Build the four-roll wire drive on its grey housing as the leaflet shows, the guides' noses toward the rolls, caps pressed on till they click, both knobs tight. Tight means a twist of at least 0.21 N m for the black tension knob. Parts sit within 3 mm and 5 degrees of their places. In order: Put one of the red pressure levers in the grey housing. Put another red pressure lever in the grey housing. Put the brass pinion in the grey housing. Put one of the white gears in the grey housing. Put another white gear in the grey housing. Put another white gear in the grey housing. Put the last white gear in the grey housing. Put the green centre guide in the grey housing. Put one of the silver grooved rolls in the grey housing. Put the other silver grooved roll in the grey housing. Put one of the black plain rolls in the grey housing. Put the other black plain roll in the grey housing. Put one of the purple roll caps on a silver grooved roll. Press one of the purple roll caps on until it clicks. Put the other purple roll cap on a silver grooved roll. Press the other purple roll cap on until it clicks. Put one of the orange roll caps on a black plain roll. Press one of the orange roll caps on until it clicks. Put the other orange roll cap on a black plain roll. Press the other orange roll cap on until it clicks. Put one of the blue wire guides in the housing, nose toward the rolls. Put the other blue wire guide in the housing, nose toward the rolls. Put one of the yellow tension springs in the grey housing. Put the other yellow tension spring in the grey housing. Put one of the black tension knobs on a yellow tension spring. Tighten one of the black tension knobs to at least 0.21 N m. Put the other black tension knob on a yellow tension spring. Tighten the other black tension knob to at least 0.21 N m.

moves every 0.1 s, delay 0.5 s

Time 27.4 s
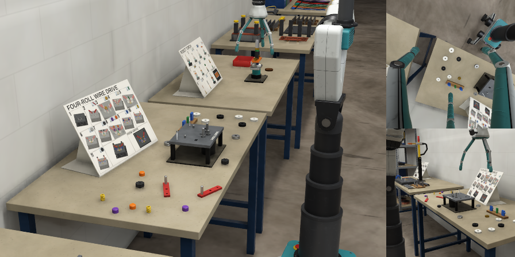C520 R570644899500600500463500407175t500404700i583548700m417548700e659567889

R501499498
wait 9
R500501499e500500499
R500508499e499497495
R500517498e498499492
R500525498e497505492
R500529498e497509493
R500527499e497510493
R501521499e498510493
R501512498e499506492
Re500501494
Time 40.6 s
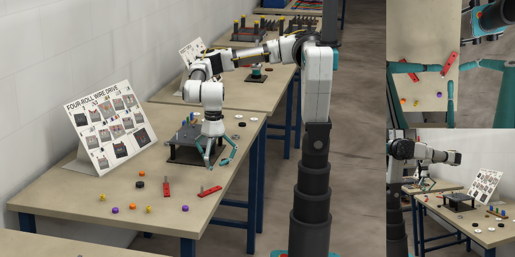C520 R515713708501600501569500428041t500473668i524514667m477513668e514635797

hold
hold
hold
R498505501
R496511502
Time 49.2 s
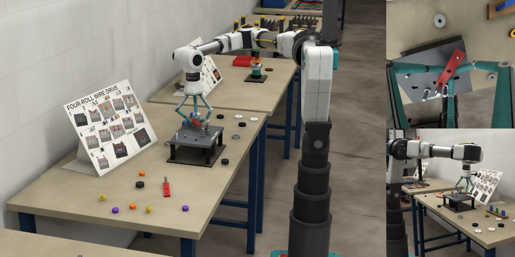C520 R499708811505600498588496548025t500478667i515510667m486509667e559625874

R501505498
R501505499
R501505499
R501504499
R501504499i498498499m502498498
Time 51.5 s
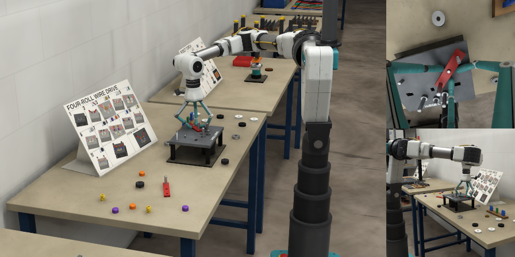C520 R500714811505600498588496548029t500476667i517511667m484511666e559628873

R493455467501506500500
R490467453501506500500
R488482444501506500500
R487493440500506500500m499500500
R487500439500506501500
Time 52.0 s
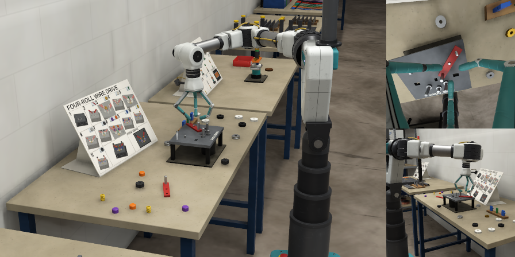C520 R499701811505600498588497547041t500473668i523513668m477514667e559623874

R486503438500506501500
R486505438500506501500e465500459
R487507438500506501500
R487509439500506502500
R487511440500506502500
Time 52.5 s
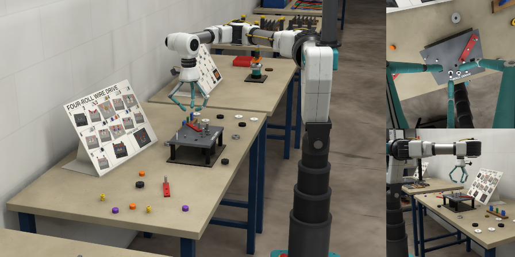C520 R494688791504600499592496539041t500473667i523513668m477514667e544618863

R487514441500506502500
R487516441500506501500
R487517441500506501500
R487517441500506502500
R487518441500506502500
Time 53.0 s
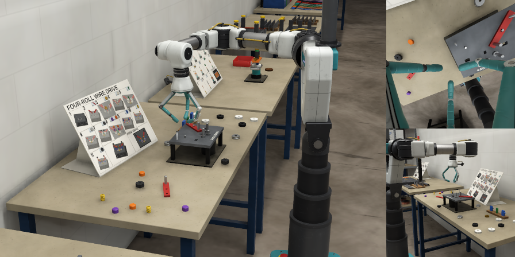C520 R488691763503600499595497530041t500473667i523513668m477514667e527619842

R488518442500506502500
R489521446500506501500
R490523452500506502500
R492525463500505502500
R495526473
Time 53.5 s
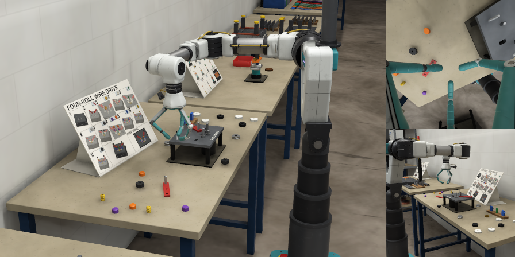C520 R481699737502600499598498520041t500473667i523513668m477514667e516623818

R497523484500502501500
R499519492
R500513497
R501508499
R501504499
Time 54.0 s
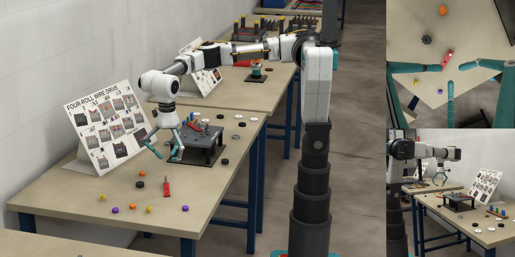C520 R475709714501600500599499511041t500473667i523513668m477514667e513628794

hold
hold
hold
hold
R501504500
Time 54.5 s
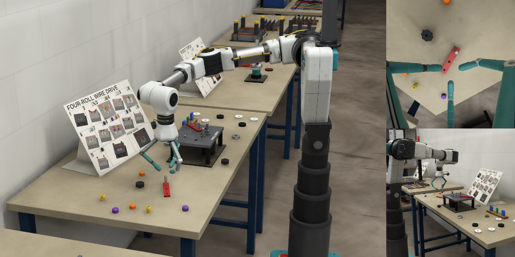C520 R474717710500600500600500509041t500473667i523513668m477514667e514633789

R502510502
R502518502
R501525501
R500532499
R501536499
R501531499
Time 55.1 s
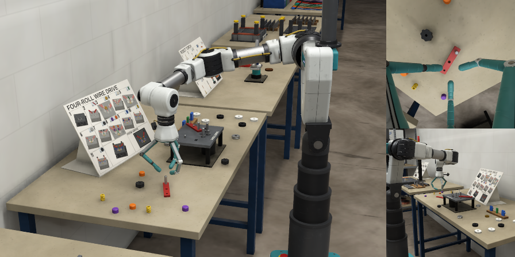C520 R474718710500600500600500510041t500473667i523513668m477514667e514633789

R501523499
R501514499
R501508499
hold
hold
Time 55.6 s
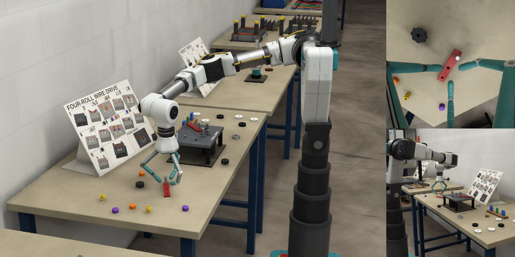C520 R475730711501600500600499510041t500473667i523513668m477514667e515640788

Rt500502501i497499500m502498500
Rt500504501i496498500m504497500
Rt500504501i496497500m504498500
Rt500504501i496497500m504498500
Rt500504500i496497500m504498500
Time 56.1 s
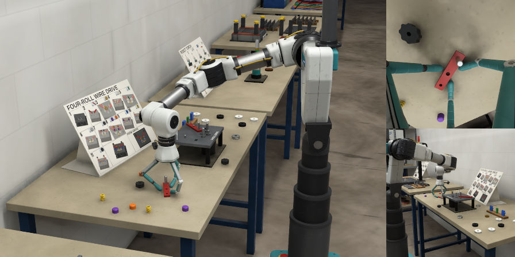C520 R474737711500600500600500510041t500474667i523513668m477514667e516643787

Rt500499500i495497500m504497500
Rt500501500i499499499m500499500
Rt500503499i498498498m502498498
R501500500t500504499i498498498m502498498
R502494500
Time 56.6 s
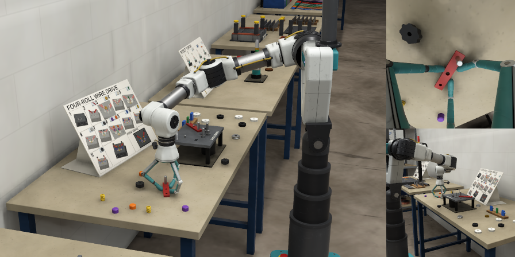C520 R474737711500600500600500510030t500478667i518511668m481511668e516643787

R502484501
R502471503500504500500i498497499
R503460507500508500500
R505453517500515500500
R507450529500520500500
R509453541500523499500
R511460549501523499500
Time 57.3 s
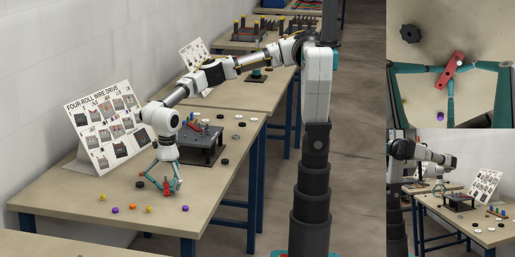C520 R475735711500600500600500510027t500479667i516510667m484510667e516642788

R512466553501523499500
R513469554501523499500
R514470555500524499500
R514470556500524499500
R513471556501524499500
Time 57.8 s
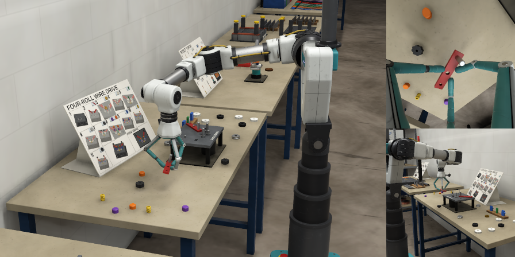C520 R477716720499600499599500486026t500479667i515510667m484510667e514632802

R513472556501524499500
R513475557501523499500e527486550
R513478557501523500500e530487549
R513488555501522499500
R512501549501521499500
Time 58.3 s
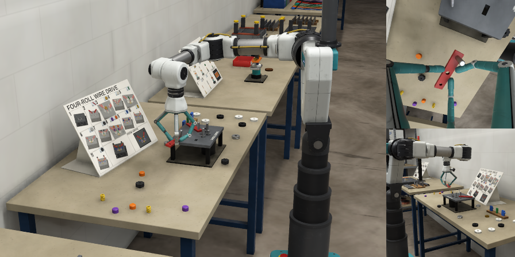C520 R482702746500600499587500451026t500479667i515510667m484510667e520625827

R509515536500518499500
R506525521500514500500
R503526509
R501521502501503500500
R501514500
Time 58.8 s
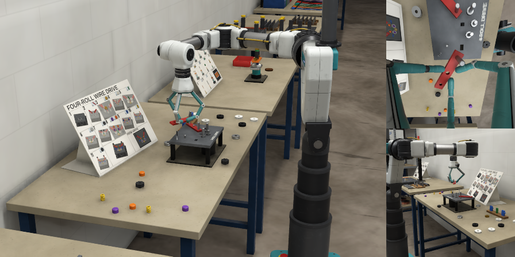C520 R488692772499600500564500423026t500479667i515510667m484510667e532619849

R501508499
R501504499
hold
hold
hold
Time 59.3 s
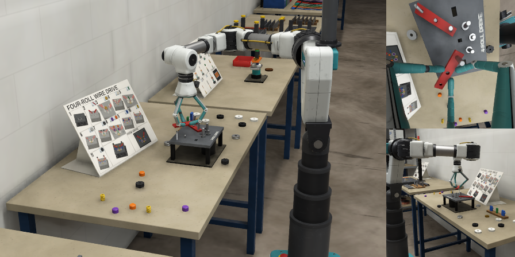C520 R490701782500600500548500412026t500479667i515510667m484510667e538623857

hold
R501499499498500499500
R501499499496501497500
R501498499495501496500
R501498498495501496500
R500498498495500497500
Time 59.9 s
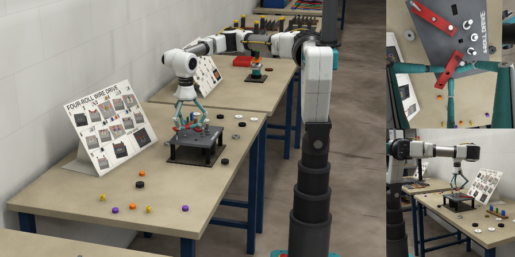C520 R490704783500600500548500412026t500479667i515510667m484510667e538625856

R501498498495500497500
R501498499495500496500
R501499499495501496500
R501499499495501496500
R501499498495501497500
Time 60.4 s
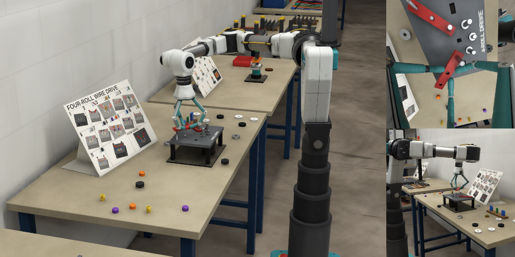C520 R490704782505600494547492412026t500479667i515510667m484510667e539626858

R501498498496500498500
hold
hold
hold
hold
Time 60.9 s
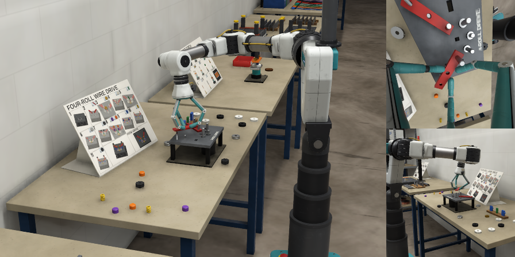C520 R491703781510598486545483413026t500479667i515510667m484510667e541628859

R501499499
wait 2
R501499499501500500500
hold
R501501499
R501503499
R501504499
R501504499
